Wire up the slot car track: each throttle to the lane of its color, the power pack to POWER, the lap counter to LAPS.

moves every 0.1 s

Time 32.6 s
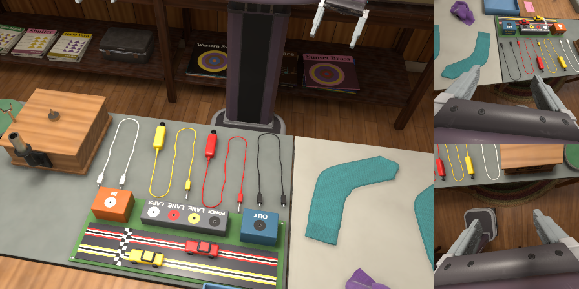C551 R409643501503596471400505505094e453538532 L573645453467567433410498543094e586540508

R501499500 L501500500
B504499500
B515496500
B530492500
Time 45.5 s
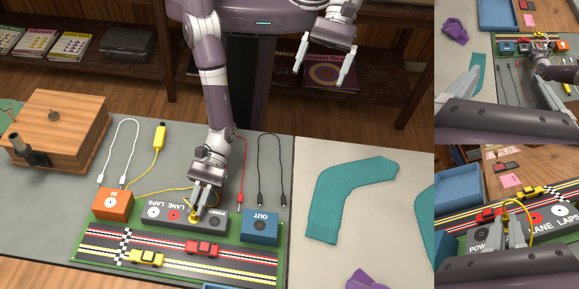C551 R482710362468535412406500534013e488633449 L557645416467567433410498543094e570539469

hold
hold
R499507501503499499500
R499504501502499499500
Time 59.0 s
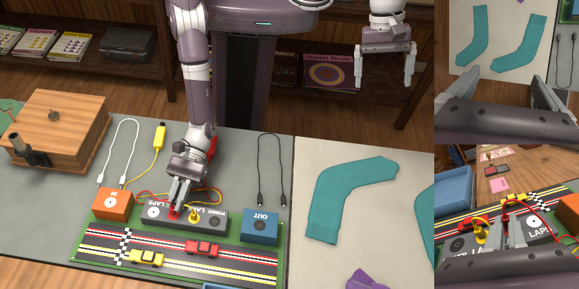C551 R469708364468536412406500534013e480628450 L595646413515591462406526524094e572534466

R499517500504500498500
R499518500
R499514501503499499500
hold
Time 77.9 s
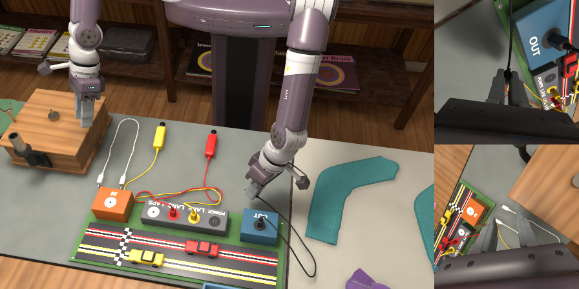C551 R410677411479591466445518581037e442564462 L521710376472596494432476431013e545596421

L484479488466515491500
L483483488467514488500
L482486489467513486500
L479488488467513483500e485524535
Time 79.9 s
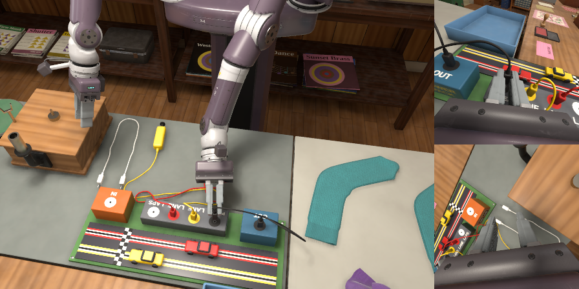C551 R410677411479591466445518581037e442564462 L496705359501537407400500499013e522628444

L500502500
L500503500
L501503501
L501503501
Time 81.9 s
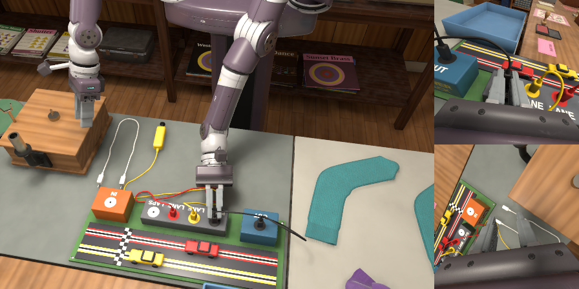C551 R410677411479591466445518581037e442564462 L496710358501537407400500499013e522633444

hold
R504503501500504498500 L500497501499500500515
R507507500499509495500 L500496502
R511512499498517491500 L501495509
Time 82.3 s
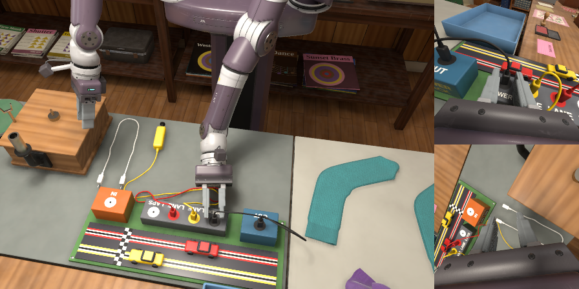C551 R411678411480592466451520585037e442565461 L495709359501536407400500499028e522632444

R514516499497524487500 L503492516
R515517498497529484500 L511482523501500500500
R514516498497532483500 L521470528503499500500
R514515498497533483500 L532462523506499499500
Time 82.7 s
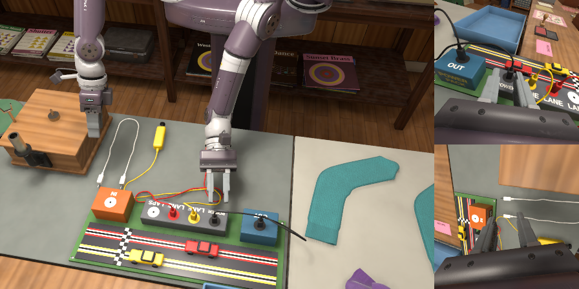C551 R417686410488594470495530595037e441570457 L500701368501538408400499499028e523620448

R513514498497534483500 L541459515509498499503
R512513498497534484500 L549463510513497499500
R510513497497534485500 L554468508515497499503
R511513497497534485500 L558475509516497499500
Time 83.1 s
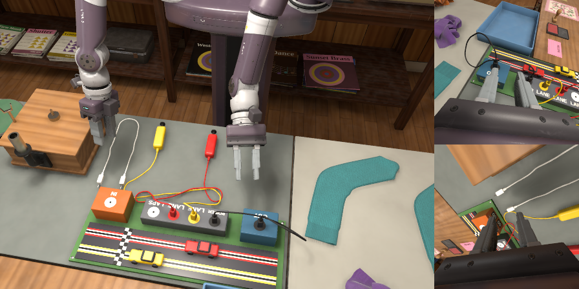C551 R421693409496595470550528582037e440576454 L519685373503554416400501497032e536594451

R510513497497534486500 L560482510516497499500
R510514497497534486500 L561489510517497499500
R509516496497535487500 L563494510518496499500
R508517495497535487500 L563496510517496499500
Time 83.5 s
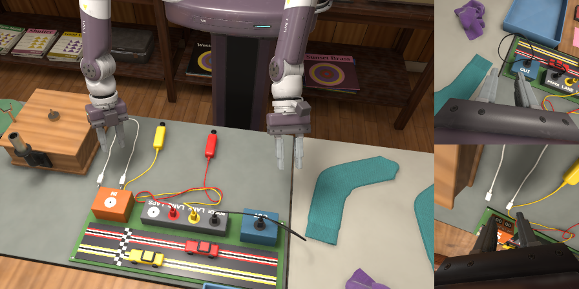C551 R426700407499594467589516543037e440582452 L545680377506573432400503494032e551580453

R508519495497534488500 L563496510517497499504
R507522494497531490500 L564495511516497499500
R506524492497526492500 L564495511515497499500
R504522493498515495500 L560495510513498499500
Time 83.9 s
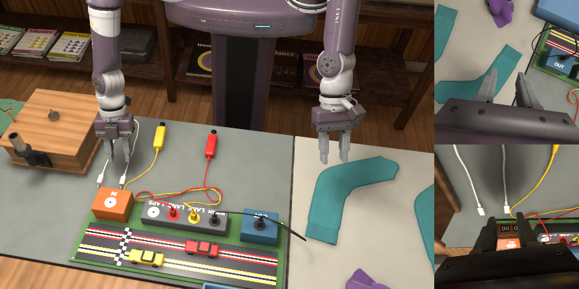C551 R429710404498593463600501497037e443593451 L571678381509586450400505492036e564571448

R501517494499505498500 L554496509510498499500
R500508497 L540496507507499499500
R500502500 L525497505504499499500
R500499501500500501500 L513499504
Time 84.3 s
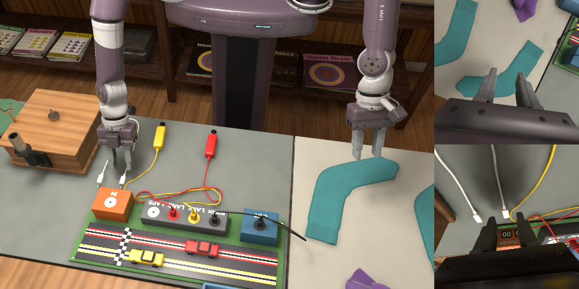C551 R429715402498593463600499493037e442597450 L589677383510591460401507491036e574565442

hold
hold
hold
hold
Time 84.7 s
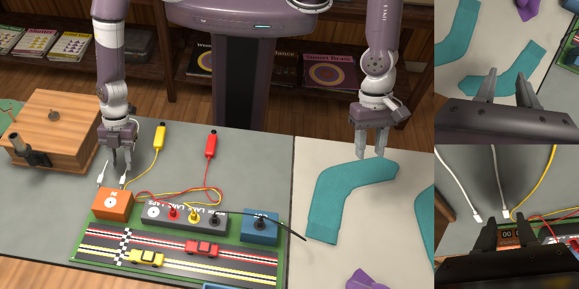C551 R429715402497593463600500492037e443597450 L590677384511591460401507491036e574565442

hold
R500501500500500500482
R499504499
R499509497
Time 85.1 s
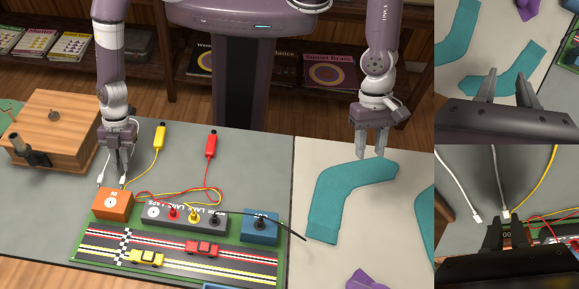C551 R429716401497593463600500493019e443598449 L590677384511591460401508491036e574565442

R499512495500501500500
R499513494
R499512495
R499510496
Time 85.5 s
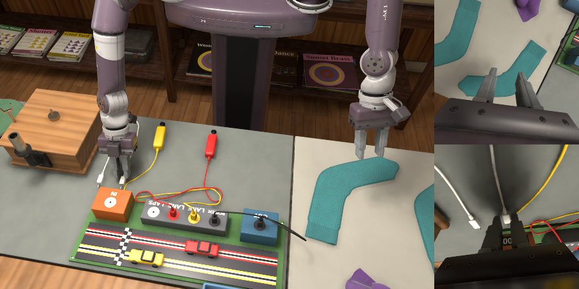C551 R428721399497593464600500492019e442604447 L590677383511591460401508491036e574565442

R500508498
R500504499
R500502500
R500501500
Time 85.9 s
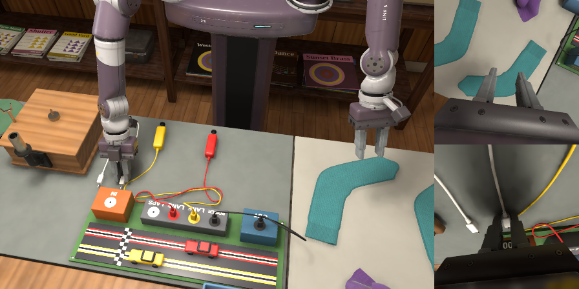C551 R428724398497593463600500492019e442607446 L590677383511591460401508491036e574565442

hold
hold
R500499501500500500481
hold
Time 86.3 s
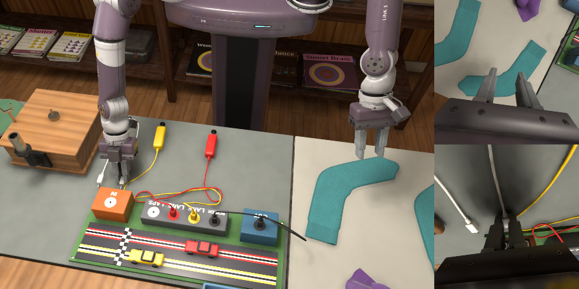C551 R428724398497593463600500492013e442607446 L590677383511591460401508491036e574565442

hold
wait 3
R501492500
R503485499499502499500
R505479497496509495500
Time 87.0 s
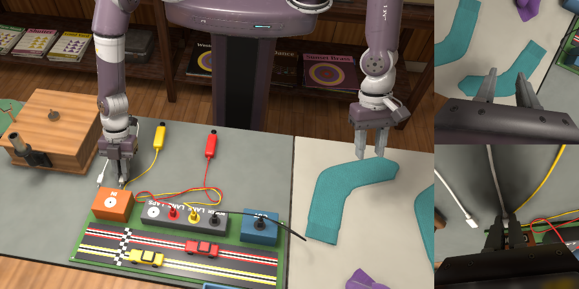C551 R429720397497593462599499489013e442604446 L590677383511591460401508491036e574565442

R506475496492518491500
R506475494489525488500e509490518
R507479493487529485500e510496520
R507482492486530483500e509499518
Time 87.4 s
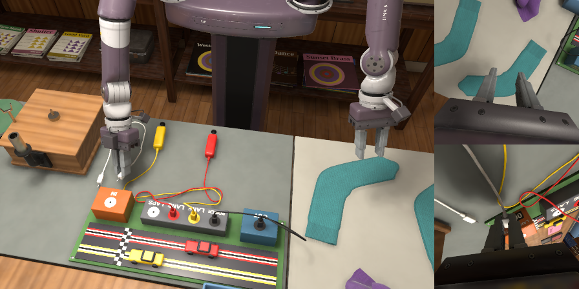C551 R432711394497586448585475454013e446600453 L590677384511591460401508491036e574565442

R507483492486530482500e508499512
R508484492485529481500e505497503
R508485492484528480500e504497497
R507487491484527479500
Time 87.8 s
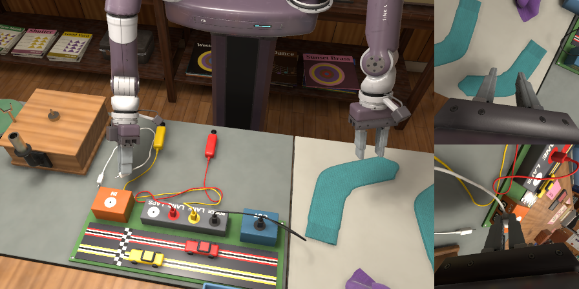C551 R435704390494573432548442434013e449598456 L590677384511591461401508491036e574565442

R508488491484526479500e505503495
R509489492484525478500
R509489492484524476500
R510490492484523475500
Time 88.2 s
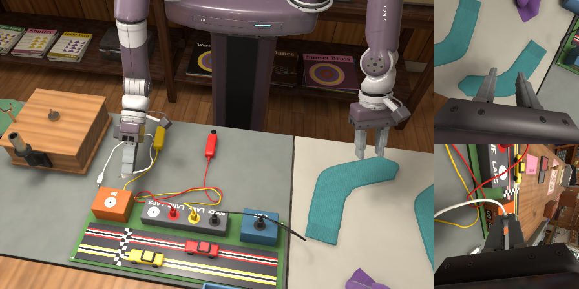C551 R439700386489559420498419441013e452600454 L590677383511591460401508491036e574565442

R510491491484523475500
R510492490484522474500
R510494491485521473500
R510494491485521473500
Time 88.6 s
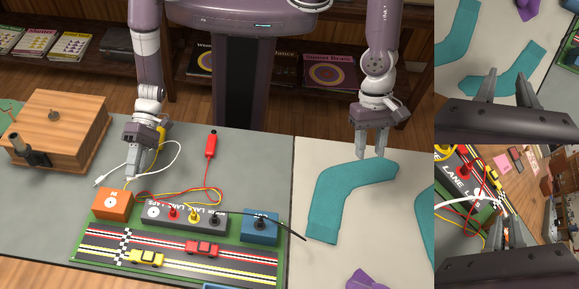C551 R444697382481545413450419469013e458604453 L590677383511591460401508491036e574565442

R511495492486521472500
R512496491486521472500
R512496490487521472500
R512497490487521472500
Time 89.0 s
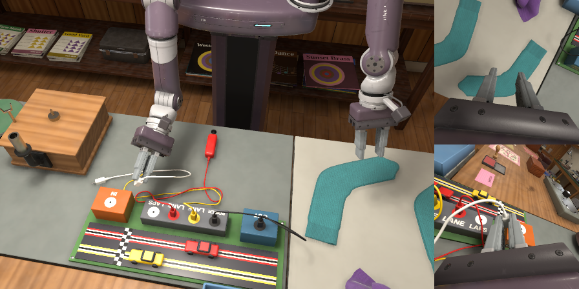C551 R449695377470537412416446506013e466608451 L590677383511591460401508491036e574565442

R513499490488522473500
R514501488488523474500e524511498
R514503486488524475500
R512509486488523478500
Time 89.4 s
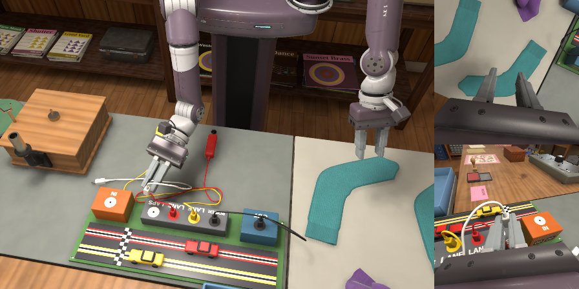C551 R455697371455536418411485543013e476613449 L590677384511591460401508491036e574565442

R509514487490521482500
R503516490494513489500
R499514494
R497508499
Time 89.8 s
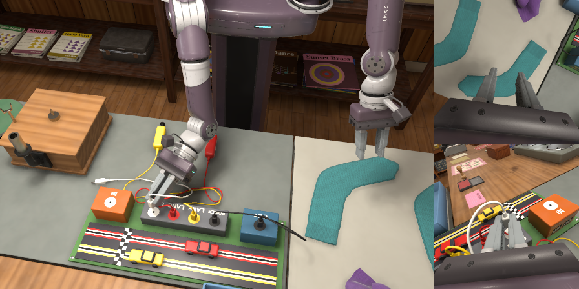C551 R456704367447537424418500557013e481622446 L590677383511591460401508491036e574565442

R498502501
hold
hold
hold
hold
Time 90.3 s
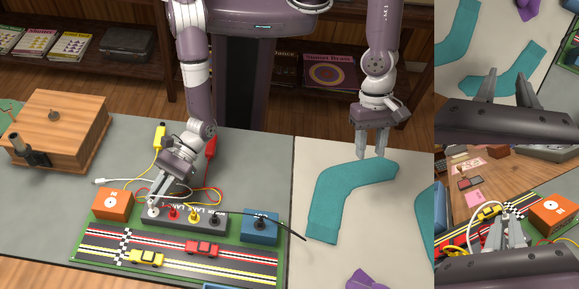C551 R456704367447537424418500557013e480623446 L590677383511591460401507491036e574565442

R498499501
hold
hold
hold
R499502501
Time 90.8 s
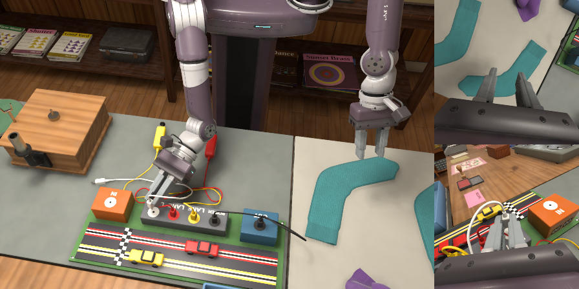C551 R456704367447537424418500557013e480623446 L590677383511591460401508491036e574565442

R499505502
R500506502500500499500
R500505501
R500504501
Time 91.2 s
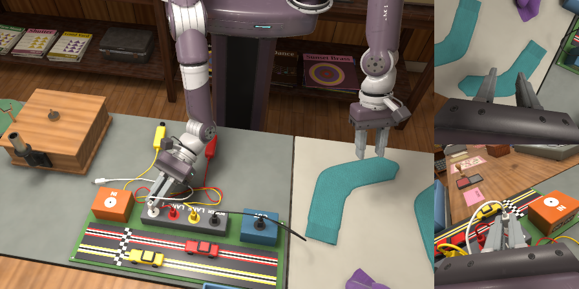C551 R456706367447537424418501557013e480625446 L590677383511591460401508491036e574565442

R499504501
R500504501
R500505501
hold
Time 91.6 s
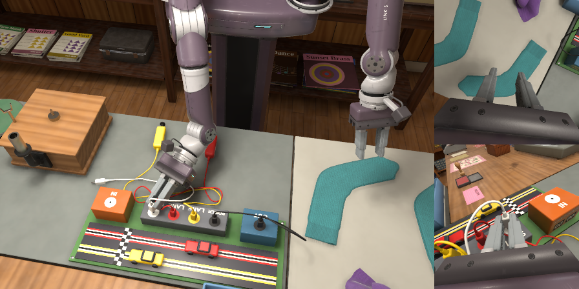C551 R456708367447537423418501557013e480627446 L590677384511591460401507491036e574565442

hold
hold
R498504501
R498508501
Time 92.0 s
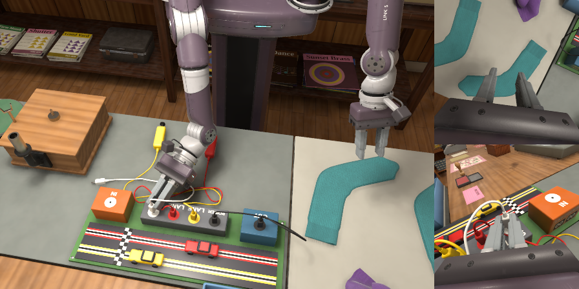C551 R456709367447537423418501557013e480628446 L590677384511591460401507491036e574565442

R498510501501500499500
R498510501502500499500
R498513501503500498500
R498515501
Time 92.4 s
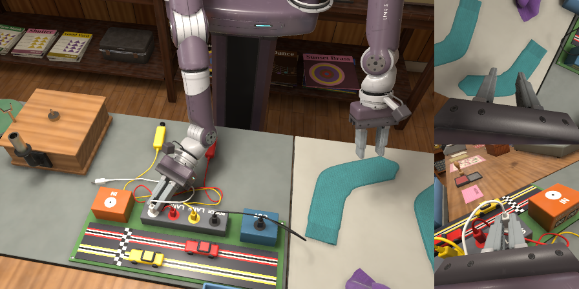C551 R456711367447536423418501557013e480630445 L590677384510591460401507491036e574565441

hold
R498511501
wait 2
R498507501
R498503501502499499500
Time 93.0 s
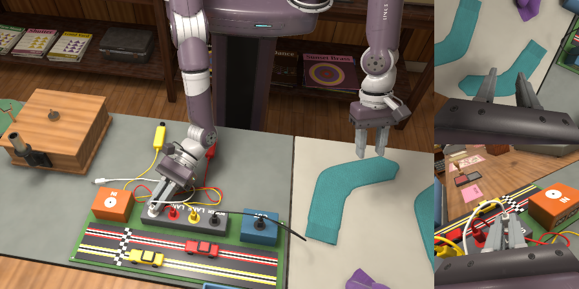C551 R456711367447537424418501557013e480630445 L590677384511591460401507491036e574565441

R498500501
R498498501500500500500
R498497501
hold
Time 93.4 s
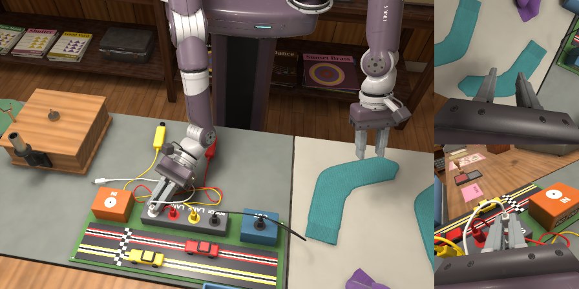C551 R456711367448538424418501557013e480629446 L590677383511591461401507491036e574565442

hold
R499496501499500501515
hold
hold
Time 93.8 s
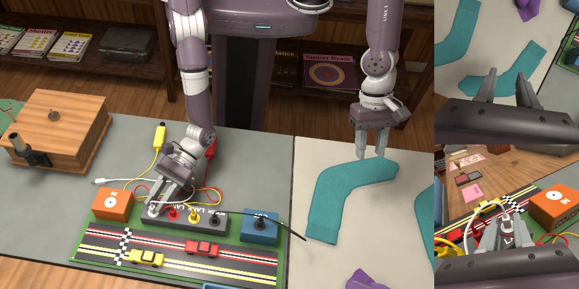C551 R456710367448537423418501557028e480629446 L590677383511591460401508491036e574565442

hold
R501498504
R505496510
R508487517502498500500
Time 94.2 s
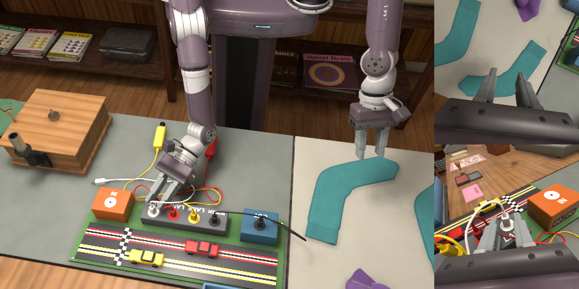C551 R457710369447537423418501557028e481628446 L590677383511591461401508491036e574565442

R509476525506494502500
R503470526512487504503
R493470520520481506500
R484475515525477508500
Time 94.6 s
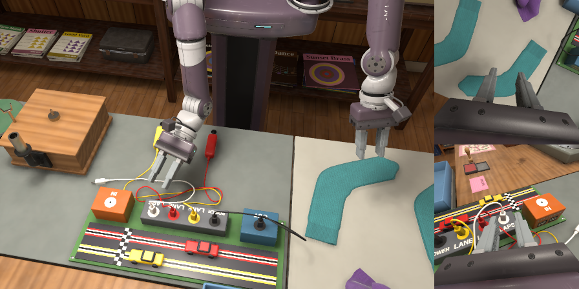C551 R459698378459548422409487540031e478607451 L590677384510591461401507491036e574565442

R479482514527476509500
R476489515528475508500
R476493517528474508500
R476496518527473508503
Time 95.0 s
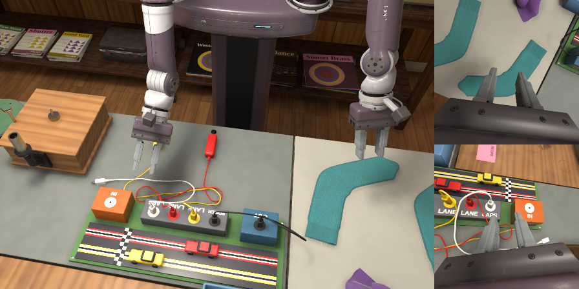C551 R450693383477571433405470501031e464589454 L590677383511591461401507491036e574565442

R476499517526472508500
R475501517525471509500
R475502516524470509500
R475505516522470510500
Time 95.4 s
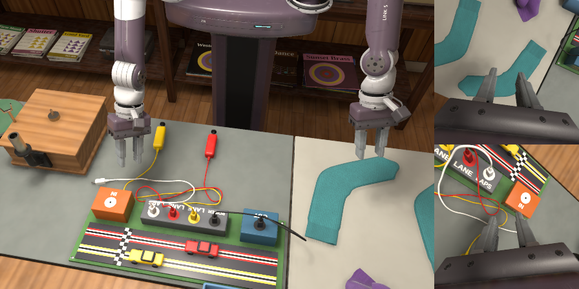C551 R441693390490590457420467450034e455584454 L590677384511591460401507491036e574565442

R475507515520469511500
R476510513519469513503
R476513511518469514500
R477516509516469516500
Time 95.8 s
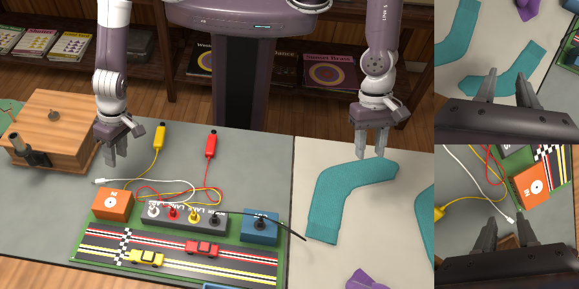C551 R429698396487598483464479409037e450588449 L590677383511591460401508491036e574565442

R478519506515469517500
R479523504514471517500
R480527502512474517500
R484526500508481513500
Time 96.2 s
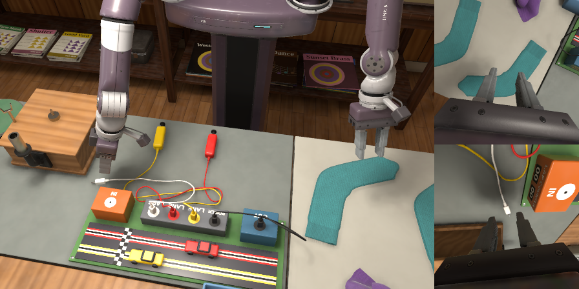C551 R420706398471595493505494400037e451600444 L590677383511591460401508491036e574565442

R490521499
R495513499500498502500
hold
hold
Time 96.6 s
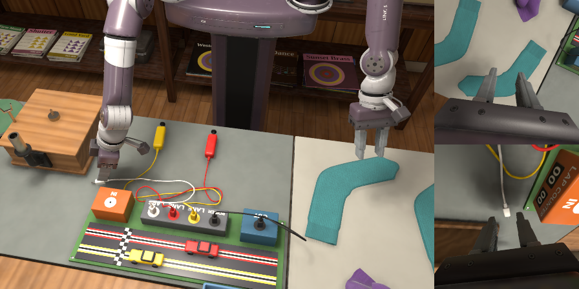C551 R416714398463593494517501401037e450606443 L590677383511591460401508491036e574565442

R501500501499500500500
hold
hold
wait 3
R501499501
